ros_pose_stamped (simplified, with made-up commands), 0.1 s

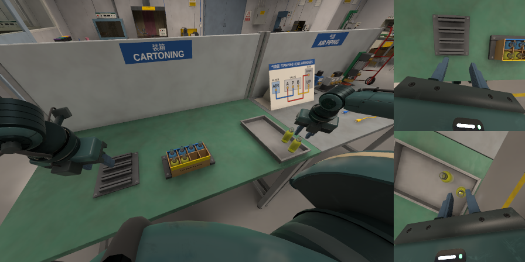R 314 -614 116, 18 -28 -94, -82 -57 1, 30. L 412 136 184, 33 -8 -94, -25 -97 0, 50. Base. Head -23 41. Camera 107 -33 497, 69 -29 -66, -39 -92 0
right_pose: {position: {x: 0.3140, y: -0.6137, z: 0.1162}, orientation: {x: 0.873, y: -0.457, z: 0.148, w: 0.081}}
right_gripper: {position: 0.0295}
left_pose: {position: {x: 0.4117, y: 0.1358, z: 0.1844}, orientation: {x: 0.977, y: -0.124, z: 0.173, w: 0.021}}
left_gripper: {position: 0.0498}
base: {forward: 0.0000, left: 0.0000, turn_left: 0.000}
head: {pan: -0.399, tilt: 0.719}

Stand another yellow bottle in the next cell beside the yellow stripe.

right_pose: {position: {x: 0.3126, y: -0.6131, z: 0.1077}, orientation: {x: 0.873, y: -0.457, z: 0.148, w: 0.081}}
base: {forward: 0.0000, left: -0.0001, turn_left: 0.000}
head: {pan: -0.398, tilt: 0.719}
